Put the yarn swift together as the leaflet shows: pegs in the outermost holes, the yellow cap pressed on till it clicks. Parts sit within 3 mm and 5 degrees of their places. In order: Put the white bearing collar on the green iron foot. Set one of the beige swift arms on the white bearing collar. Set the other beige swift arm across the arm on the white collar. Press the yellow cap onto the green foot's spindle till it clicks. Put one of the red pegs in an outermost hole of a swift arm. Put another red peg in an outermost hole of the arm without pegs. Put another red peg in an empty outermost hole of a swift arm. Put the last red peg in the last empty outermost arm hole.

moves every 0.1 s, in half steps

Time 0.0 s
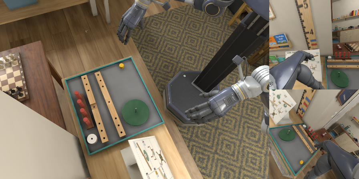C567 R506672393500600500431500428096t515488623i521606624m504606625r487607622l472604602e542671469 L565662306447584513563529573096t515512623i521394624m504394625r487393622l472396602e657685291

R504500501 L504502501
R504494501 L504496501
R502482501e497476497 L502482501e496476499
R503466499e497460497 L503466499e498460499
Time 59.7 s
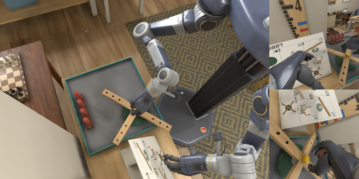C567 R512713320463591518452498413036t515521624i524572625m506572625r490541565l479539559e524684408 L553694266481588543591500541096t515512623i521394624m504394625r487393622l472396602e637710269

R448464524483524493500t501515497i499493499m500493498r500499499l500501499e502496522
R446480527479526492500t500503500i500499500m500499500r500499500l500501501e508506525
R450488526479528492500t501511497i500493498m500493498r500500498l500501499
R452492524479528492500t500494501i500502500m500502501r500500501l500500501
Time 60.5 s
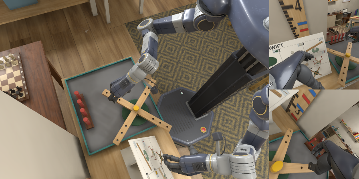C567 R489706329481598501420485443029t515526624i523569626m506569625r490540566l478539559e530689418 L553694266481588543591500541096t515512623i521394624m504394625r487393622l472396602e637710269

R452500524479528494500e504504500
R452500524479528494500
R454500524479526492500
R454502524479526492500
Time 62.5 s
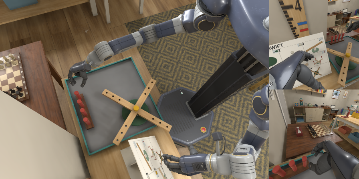C567 R439711346486587453404500529029t515525624i523569626m506569625r490540566l478539559e531692414 L553694266481588543591500541096t515512623i521394624m504394625r487393622l472396602e637710269

hold
R502510498
R501524492e485486483
R499542484
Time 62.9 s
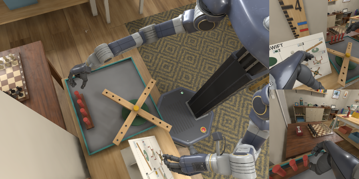C567 R438714345486587453404500529029t515525624i523569626m506569625r490540566l478539559e531692414 L553694266481588543591500541096t515512623i521394624m504394625r487393622l472396602e637710269

R496556480
R498564478
R500560478
R500548482
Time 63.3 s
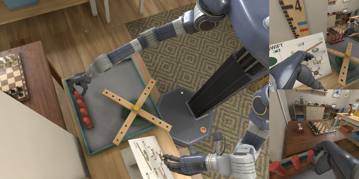C567 R437726340486587453404500529029t515525624i523569626m506569625r490540566l478539559e533695410 L553694266481588543591500541096t515512623i521394624m504394625r487393622l472396602e637710269

R501536488t500504500i500495499m500496500
R501526492t500505500i500494499
R504520496i500494500m500496500
Rt500504500i500496500m500495500
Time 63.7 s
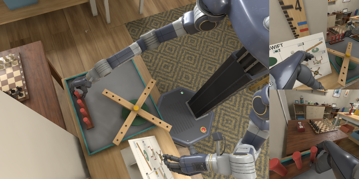C567 R437733338486587453404500529019t515530624i524563625m506565625r490540566l478539559e533696407 L553694266481588543591500541096t515512623i521394624m504394625r487393622l472396602e637710269

R504504500t500503500i500496500
R504500502t500503500i500495500m500495500
Rt500503500m500495500
Rt500499500i500495500m500495500
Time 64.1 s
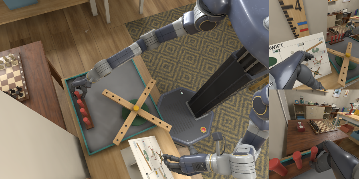C567 R436733338486587453404500529014t515531624i524559626m506561625r490540566l478539559e533696407 L553694266481588543591500541096t515512623i521394624m504394625r487393622l472396602e637710269

Rt500503499i500499499m500499499
Rt501511497i499497498m500497498r500500498l501500498
Rt501518494i499495498m500495497r500500497
Rt501518494i499493498m500493497l501501497
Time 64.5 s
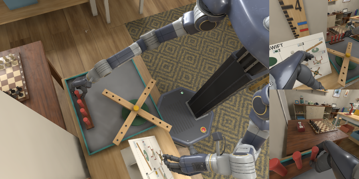C567 R436733338486587453404500529012t516533624i524559625m506560625r490540564l479539558e533696407 L553694266481588543591500541096t515512623i521394624m504394625r487393622l472396602e637710269

Rt501516495i499492498r500500497
Rm500492496r500500497l501500498
Ri498492497l500500498
Rr500500497l500500498
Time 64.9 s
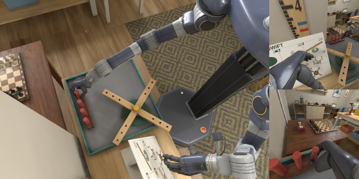C567 R436733338486587453404500529010t515534624i524558625m507560625r490540561l479540555e533696407 L553694266481588543591500541096t515512623i521394624m504394625r487393622l472396602e637710269

R504500500
Rm499492497r500501497l500501498
hold
hold
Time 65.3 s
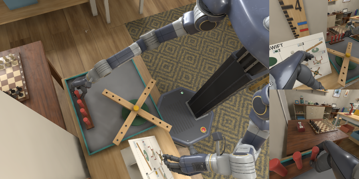C567 R436732337486587453404500529010t515534624i524558625m506560625r490541558l478541553e533695407 L553694266481588543591500541096t515512623i521394624m504394625r487393622l472396602e637710269

R504488502r500501498l500501498
R506474501
R508462501e475474492
R512454501500498500500t502515495r499502499
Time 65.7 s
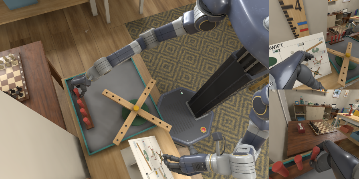C567 R437727337485587453404500529010t515534624i524558625m506560625r490541556l478542551e532694408 L553694266481588543591500541096t515512623i521394624m504394625r487393622l472396602e637710269

R526452498500496500500
R544456494500492500500
R565456489500486500500
R581454481500480500500
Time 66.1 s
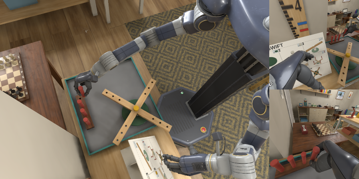C567 R447715335489587451402499521010t516534624i524558625m506560625r490543556l478542551e533695411 L553694266481588543591500541096t515512623i521394624m504394625r487393622l472396602e637710269

R588462467500474498500e498496502
R586472451500472498500e491492493
R583484437500472498500e488494481
R580494429500472500500e486494473
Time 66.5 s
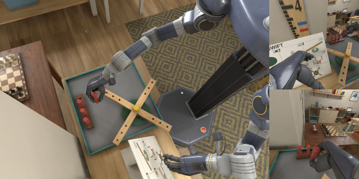C567 R466709324499587450400500501010t516534624i524558625m506560625r490543556l478542551e535697412 L553694266481588543591500541096t515512623i521394624m504394625r487393622l472396602e637710269

R578498425500472500500e483490467
R574498424500472500500e481486461
R570500420500474500500e476482456
R563502414500474500500
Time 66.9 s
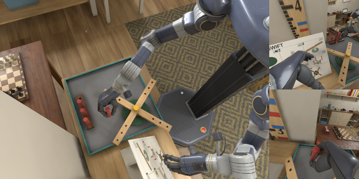C567 R482709306509587451402500481010t516534624i524558625m506560625r490543556l478542551e534696406 L553694266481588543591500541096t515512623i521394624m504394625r487393622l472396602e637710270

R553502409500474500500
R540502406500476500500
R525508412500482500500
R514518425500490500500e477468436
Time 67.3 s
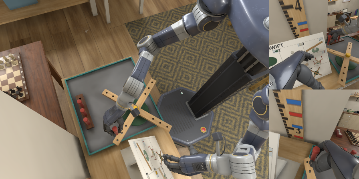C567 R489711286517587454406500465010t516534624i524558625m506560625r490543556l478542551e530692394 L553694266481588543591500541096t515512623i521394624m504394625r487393622l472396602e637710270

R508524453498496500500
R505526484
R502516500
R502506504500500500500
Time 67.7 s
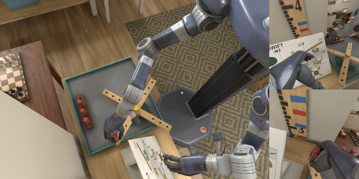C567 R490714281517587454406500465010t516534624i524558625m506560625r490543556l478542551e529691390 L553694266481588543591500541096t515512623i521394624m504394625r487393622l472396602e637710269

hold
hold
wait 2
R504502506t500515495
hold
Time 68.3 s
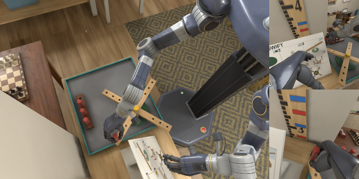C567 R490715281517587454406500465010t516534624i524558625m506560625r490543556l478542551e529691390 L553694266481588543591500541096t515512623i521394624m504394625r487393622l472396602e637710269

R502502506
hold
hold
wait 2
R506504501504500502500
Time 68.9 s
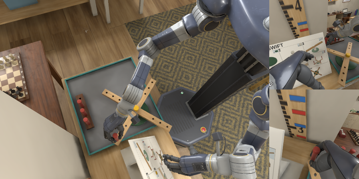C567 R490715281517587454406500465010t515534624i524558625m506560625r490543556l478542551e529691390 L553694266481588543591500541096t515512623i521394624m504394625r487393622l472396602e637710269

R506506501506500505500
R506506501509500507500
R504508502511500507500
R504508504
